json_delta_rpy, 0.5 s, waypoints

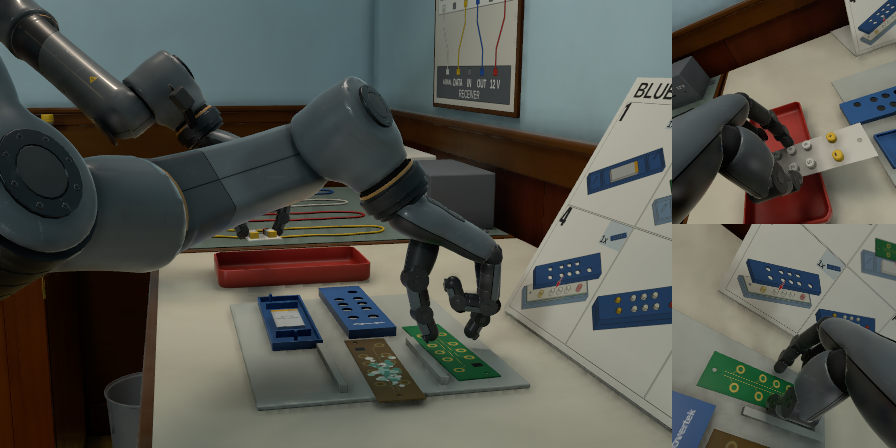R 561 -123 31, 0 0 -100, 96 -26 0, 14, tips 17 25 123, 25 67 125, 6 44 75, -13 40 67. L 442 212 75, 3 -29 -96, -100 -9 0, 15, tips 17 -24 123, 25 -69 125, 6 -44 67, -13 -41 60. Camera 230 -805 275, 29 94 -19, 95 -30 0

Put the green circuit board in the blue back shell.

{"right": {"position": {"x": 0.8, "y": -1.2, "z": -13.5}, "rotation": {"roll": 0.0, "pitch": 0.0, "yaw": 0.4}, "grip": 0.14, "thumb": {"thumb_x": 0.3, "thumb_y": -0.4, "thumb_z": -0.2}, "index": {"index_x": -0.1, "index_y": 0.0, "index_z": -0.6}, "middle": {"middle_x": 0.0, "middle_y": 0.0, "middle_z": 0.3}, "ring": {"ring_x": 0.0, "ring_y": 0.0, "ring_z": 0.1}}, "left": {"position": {"x": 0.0, "y": 0.1, "z": 0.0}, "grip": 0.00, "thumb": {"thumb_x": 1.2, "thumb_y": -5.2, "thumb_z": -1.0}, "index": {"index_x": -0.9, "index_y": 5.4, "index_z": -1.1}, "middle": {"middle_x": 0.0, "middle_y": 0.0, "middle_z": -0.1}, "ring": {"ring_x": 0.1, "ring_y": 0.0, "ring_z": -0.1}}}
